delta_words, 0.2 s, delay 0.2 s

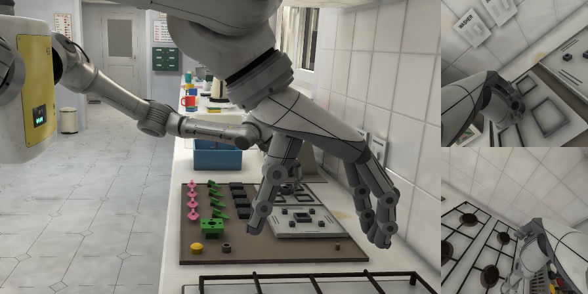R 103 177 376, 0 100 0, 100 0 -5, 104, tips 9 -10 133, 25 112 135, 6 113 135, -11 113 131. L 227 447 1204, 0 100 0, -100 0 -9, 22, tips 16 -32 134, 26 -70 135, 6 -69 135, -11 -44 65. Base. Camera 479, 1 25 97, 100 -3 0

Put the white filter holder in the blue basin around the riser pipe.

R right 0m500500500 L left 7 up 74 away 6 tipnear 1 close 15t502474490i498514495m500512494r500498496 B500500500
